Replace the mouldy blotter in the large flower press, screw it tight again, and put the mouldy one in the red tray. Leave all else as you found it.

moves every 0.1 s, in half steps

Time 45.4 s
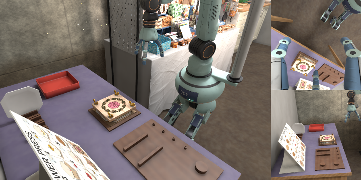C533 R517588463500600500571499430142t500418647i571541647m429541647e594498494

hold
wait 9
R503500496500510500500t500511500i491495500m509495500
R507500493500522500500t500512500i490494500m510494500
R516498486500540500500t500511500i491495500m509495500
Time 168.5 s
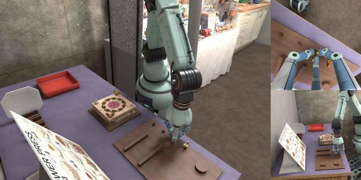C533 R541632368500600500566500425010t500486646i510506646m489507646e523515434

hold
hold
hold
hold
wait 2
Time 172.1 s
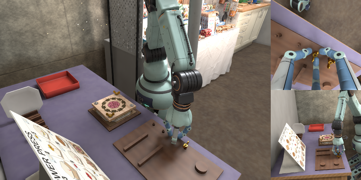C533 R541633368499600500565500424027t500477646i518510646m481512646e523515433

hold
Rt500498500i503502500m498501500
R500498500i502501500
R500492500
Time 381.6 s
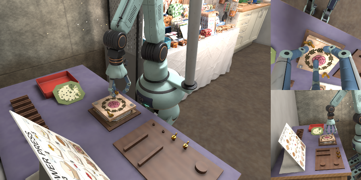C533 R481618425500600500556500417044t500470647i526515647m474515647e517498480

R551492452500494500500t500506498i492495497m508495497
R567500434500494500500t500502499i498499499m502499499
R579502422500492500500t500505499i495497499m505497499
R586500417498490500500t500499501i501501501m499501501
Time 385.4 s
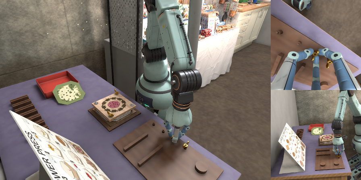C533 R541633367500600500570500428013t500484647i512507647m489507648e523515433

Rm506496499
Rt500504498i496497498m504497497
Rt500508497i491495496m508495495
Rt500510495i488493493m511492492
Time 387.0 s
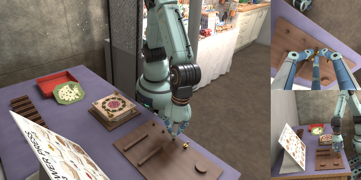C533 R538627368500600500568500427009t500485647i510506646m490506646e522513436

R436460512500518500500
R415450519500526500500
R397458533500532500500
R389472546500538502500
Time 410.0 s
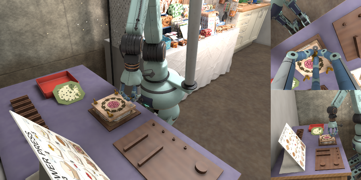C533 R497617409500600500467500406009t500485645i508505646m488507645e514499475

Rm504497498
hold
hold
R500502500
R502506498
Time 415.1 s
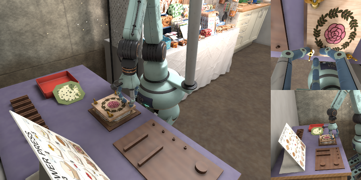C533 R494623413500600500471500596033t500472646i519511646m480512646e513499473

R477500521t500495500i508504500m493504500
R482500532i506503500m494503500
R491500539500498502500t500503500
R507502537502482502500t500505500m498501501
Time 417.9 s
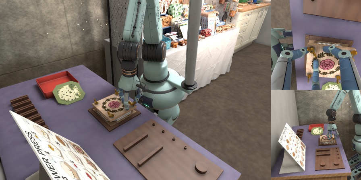C533 R494624409499600500405499469044t500473646i527516646m473516647e512500469

R479500449500454498500t500496501
R462500465498454500500
R460500495498454500500t500502499
R467500520500454500500t500505498
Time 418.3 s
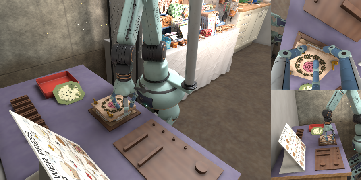C533 R489624400500600500424500435049t500465648i527516646m473516647e509502463

R491500539500454500500t500504499
R518500545500452502500
R544502530500452502500t500499500
R560502506500452500500t500497501
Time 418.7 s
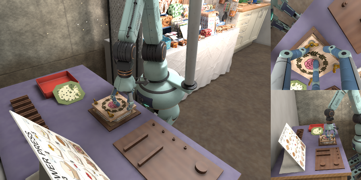C533 R492624408500600499452499412045t500471646i527516646m473516647e511501468

R553500479500454500500
R542500459500454500500t500497501
R519500450500454498500
R494500451500454498500
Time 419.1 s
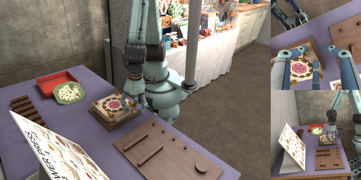C533 R501624401500600500485500401050t500464647i527516646m473516647e512501464

R474500470500452500500t500504499
R462502497500452500500
R468502526500454500500t500504499
R485502548500452500500
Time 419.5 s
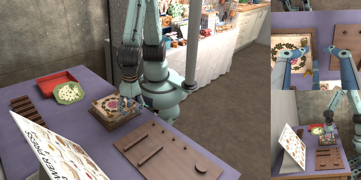C533 R495624399501600500520500402045t500471646i527516646m473516647e510502462

R515500552500452500500t500498500
R540500548500452500500
R553502525500454500500t500497501
R556502501500454500500t500497501
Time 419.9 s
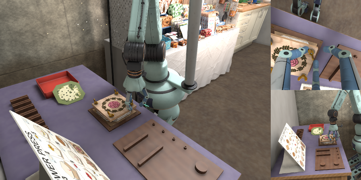C533 R502624408500600500553500415047t500468646i527516646m473516647e513500470

R544500476500454500500t500498501
R525500461500454500500t500501500
R499500464500454498500
R473500474500452498500t500505499
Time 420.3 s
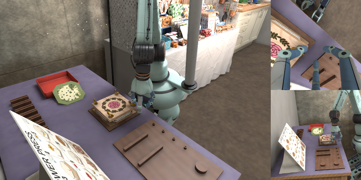C533 R508624404500600501576500436049t500465647i527516646m473516647e513501466

R456500496500452500500
R457502522500452500500
R475502537500470500500
R493500537498488500500t500496501
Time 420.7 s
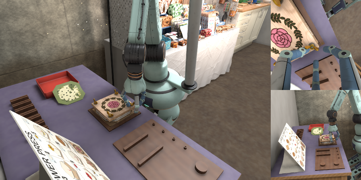C533 R501624406501600501594500466045t500471646i527516646m473516647e512501467

R501500522
R503500510t500496501
hold
Rt500498500
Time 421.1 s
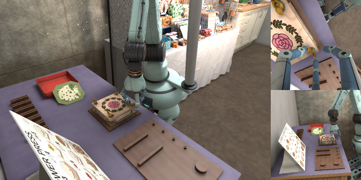C533 R501624409501600500594499467047t500468647i527516646m473516647e513500470

R500500502502498500500
R499500504502476500500
R501500506500448500500
R501490506500446500500
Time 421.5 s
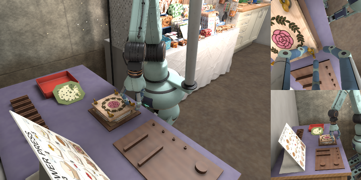C533 R501624409500600501598500479048t500466647i527516646m473516647e513500470

R502478502500462500500t500503500i497498500m504498500
R500472500500470500500t500512500i490494500m511494500
R500472500500474500500t500512500i490494500m511494500
R491480495500474500500t500512500i494497500m505497500
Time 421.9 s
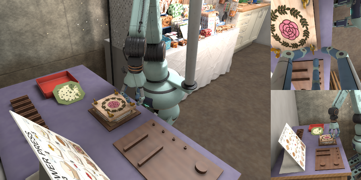C533 R501619410500600500599500511031t500475647i520512647m480512647e514499475

R480492487500474500500t500505500i495497500m504497500
R463500475500474500500t500502499i497498499m504497498
R448500465500474500500t500509496i487492494m514492493
R437500459500474500500t500503499i497498498m504498498
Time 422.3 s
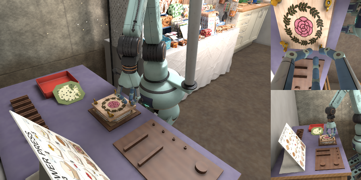C533 R495618406500600500596499528021t500481646i516509646m484509646e513500470

R431500456500474502500t500508497i491495496m509495496
R433500457500474502500t500496502i505503503m494504503
R439500460500474502500i505503503
R450500467500474502500
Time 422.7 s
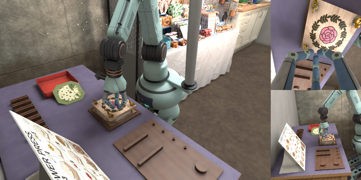C533 R479618396500600500587500549013t500484646i512507645m488507645e507504461

R467500477500474500500m496502502
R483500490500482500500
hold
hold
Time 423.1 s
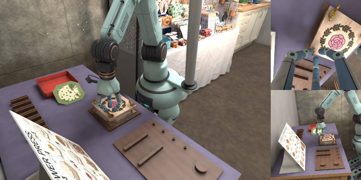C533 R475618393500600501580499560020t500482646i515508646m484509647e505505457

R500500500
hold
hold
hold
R500510498500490500500
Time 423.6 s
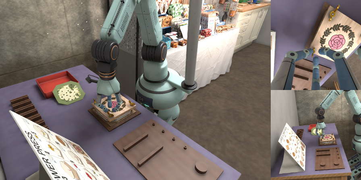C533 R474618393500600500580500560020t500482646i515508646m484509647e505505458

R498522498500480500500
R498524498500476500500
R498520500500478500500
R500510500500486500500
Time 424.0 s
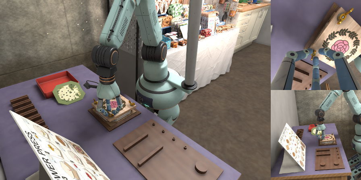C533 R474623392500600501569500572020t500482646i515508646m484509647e504506455

hold
hold
hold
R502502500500538500500
R506504501498572500500
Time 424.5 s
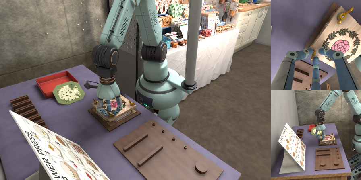C533 R474623392500600501576500566020t500482646i515508646m484509647e504507455

R506504501498574500500
R504502499500562500500
R504500499500564500500
R504500499500574500500t500501500
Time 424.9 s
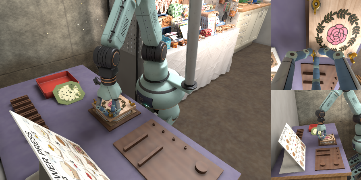C533 R476623392500600500598500519020t500481646i515508646m485510647e504506455

R504500497500584500500m499498500
R505500495500594500500
R505500493500604500500t500501500
R503500492500610500500m499497500
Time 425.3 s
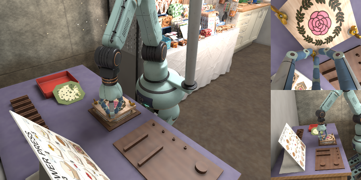C533 R477623391500600500588500452020t500481647i515508646m485510647e504507455

R501500492500610500500
R501502492500612500500m498497500
R499502492500614500500t500502500
R497500494498612500500m498497500
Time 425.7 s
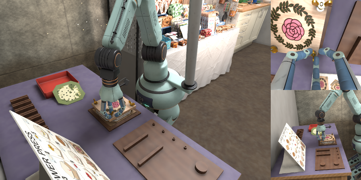C533 R477624390500600501534500406019t500482647i515508646m485510647e504507453

R495500493498610500500
R495500495500610500500t500501499m497497500
R493500495500614500500
R492500497500614500500
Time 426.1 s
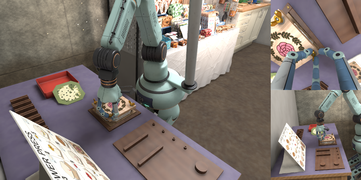C533 R476624388500600500444500417019t500482647i515508646m485509646e503508452

R492500499500610500500
R492500501498610500500
R492500503498614500500
R493500505500612500500
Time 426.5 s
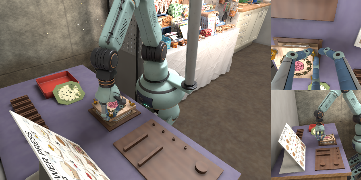C533 R474624388500600500403500476019t500482647i515508646m485509646e503508452

R495500505500610500500
R495500507500614500500t500502499m497498501
R497500508500612500500
R499500508500610500500
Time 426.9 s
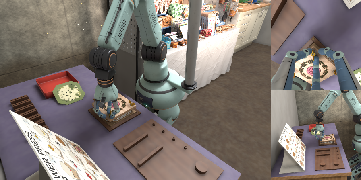C533 R473624389500600500417500555020t500481647i515508646m485509646e503508453

R499500508500612502500
R501500508500612502500m495496501
R503500508500614500500t500504499
R503500506500604500500m495496500
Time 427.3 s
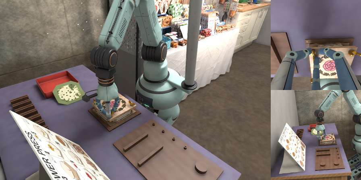C533 R473624391500600500485500599020t500480647i515508646m486510647e503507454

R501500504500566500500t500505498m495495500
R500502502500526500500
Rt500506498m494494501
R500500500500498500500t500507498m493494501
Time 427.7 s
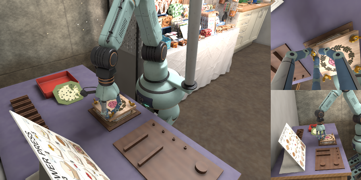C533 R473624392500600500524500597021t500480647i515508646m486511646e503507454

Rm493493501
R500500500t500507497
Rt500507497m493493500
Rm492492500
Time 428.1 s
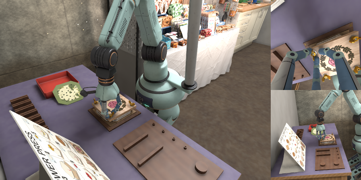C533 R473624392500600500523500597020t500480647i515508646m486511647e503507454

R500500500500494500500t500502497i505503500m487495500
R498500498500478500500m487495500
R498500498500462500500t500501497m486496500
R499500496500450500500
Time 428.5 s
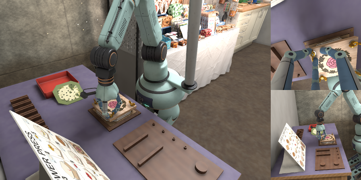C533 R473624392500600500507500600027t500480645i519511646m480509646e503507454

R499494496500436500500t500501499m491498501
R500484498500414500500t500499500m494501501
R500476500500396500500t500504499i489494496m514498496
R500472500502390500500t500514494i477487487m529492487
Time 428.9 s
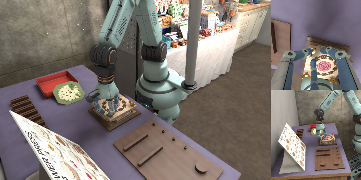C533 R473621391500600500449500586029t500481644i518510646m474508646e504506455

R500476502502388500500t500498502i499500501m505504500
R501488508500388500500t500497504i505503504m499504504
R502496518500388500500t500497502i503502503m498503503
R504500531500390500500t500514493i483490489m518490490
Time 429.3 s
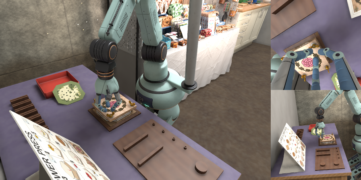C533 R473618393500600500402500520018t500482646i514508645m484509646e505505458

R507500541502388500500t500502499i498499499m502499499
R508500549502388500500t500506498i493496496m507496496
R509502556502390498500t500492505i510506506m492506506
R508502564502386498500
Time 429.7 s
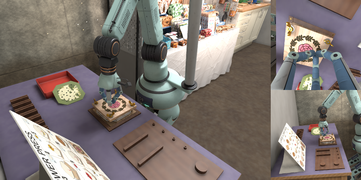C533 R475618403500600500420500440003t500489643i507504642m491505642e508502465

R509500566500388500500
R509500566500390500500
R509500566502390500500t500499500
R508500562502388500500i501501500m499500500
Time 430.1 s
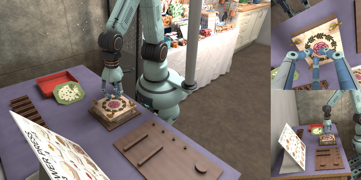C533 R476618418500600499489499401019t500482647i515508647m485509647e513499475

R509500556502388500500
R508500549502388500500
R505500539502386500500
R502500527502390500500
